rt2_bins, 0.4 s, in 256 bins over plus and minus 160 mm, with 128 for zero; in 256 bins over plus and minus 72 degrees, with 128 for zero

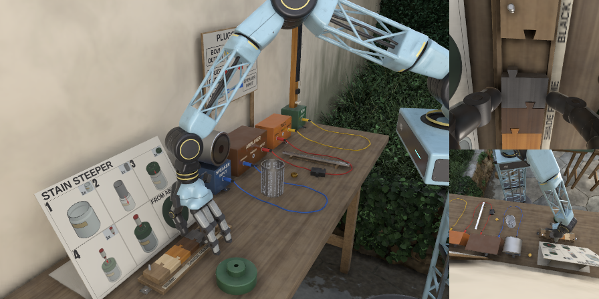R 750 239 43, -5 2 -100, -94 35 5, 53, tips 0 -40 176, 30 95 176, 0 37 178, -30 95 176. Camera 452 1069 690, 21 -89 -40, -97 -22 -3

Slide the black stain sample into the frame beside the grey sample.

0 116 103 150 129 124 118 130 128 119 128 128 144 119 128 138 128 128 144 119
